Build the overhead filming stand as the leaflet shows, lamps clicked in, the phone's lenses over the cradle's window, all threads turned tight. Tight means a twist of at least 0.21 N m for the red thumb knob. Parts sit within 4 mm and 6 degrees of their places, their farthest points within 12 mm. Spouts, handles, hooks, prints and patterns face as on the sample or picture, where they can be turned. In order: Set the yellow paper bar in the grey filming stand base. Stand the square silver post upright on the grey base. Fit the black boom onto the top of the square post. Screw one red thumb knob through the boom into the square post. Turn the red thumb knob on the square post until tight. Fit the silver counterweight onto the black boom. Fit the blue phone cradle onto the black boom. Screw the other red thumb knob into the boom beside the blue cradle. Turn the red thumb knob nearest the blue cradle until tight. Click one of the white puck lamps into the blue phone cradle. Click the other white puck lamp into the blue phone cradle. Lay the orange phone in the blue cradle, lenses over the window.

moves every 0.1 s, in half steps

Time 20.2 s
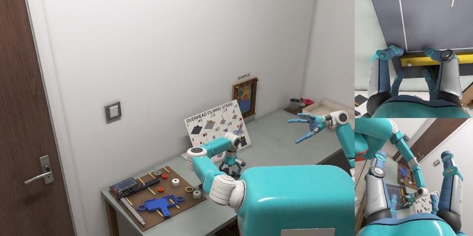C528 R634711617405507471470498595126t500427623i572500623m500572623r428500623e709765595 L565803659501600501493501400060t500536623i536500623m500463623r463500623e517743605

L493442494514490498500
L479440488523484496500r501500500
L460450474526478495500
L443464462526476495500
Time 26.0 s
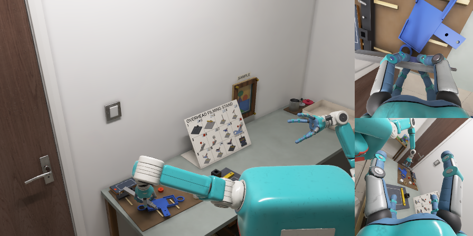C528 R634711617405507471470498595126t500427623i572500623m500572623r428500623e709765595 L457789591500595532599496510024t500518622i519500622m500480623r480500623e470695518

L552464538513476476500
L553464539513476474500
L556464540512476473500
L556466540512476473500
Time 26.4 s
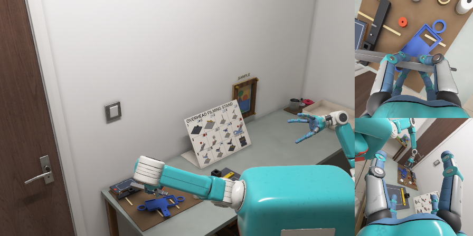C528 R634711617405507471470498595126t500427623i572500623m500572623r428500623e709765595 L469782600512590541593475527024t500518622i519500622m500480623r480500623e470695517

L556468540512478473500
L559468541509478472500
L559468541508478470500
L559468541508480470500
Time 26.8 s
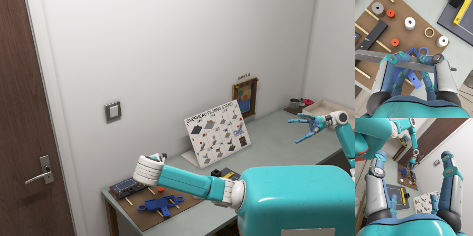C528 R634711617405507471470498595126t500427623i572500623m500572623r428500623e709765595 L482775610525583550579453540024t500518622i519500622m500480623r480500623e469696519

L559468543506480471500
L559470543506480471500
L559472543506482469500
L559470543503484468500
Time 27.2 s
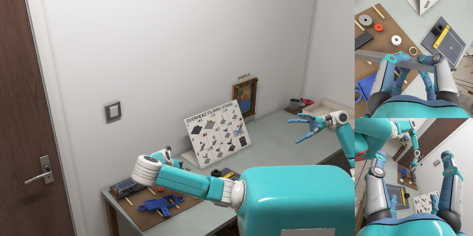C528 R634711617405507471470498595126t500427623i572500623m500572623r428500623e709765595 L496769620536574557559435548024t500518622i519500622m500480623r480500623e467699524

L561470542503484468500
L561472542503482468500
L561474542500484467500
L562474544500486467500
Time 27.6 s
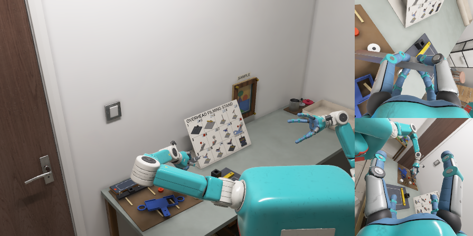C528 R634711617405507471470498596126t500427623i572500623m500572623r428500623e709765595 L510763630546563562534423553024t500518622i519500622m500480623r480500623e465704531

L561474547500486467500
L562476544499486465500
L562476544499488463500
L561478542498490466500e503526554
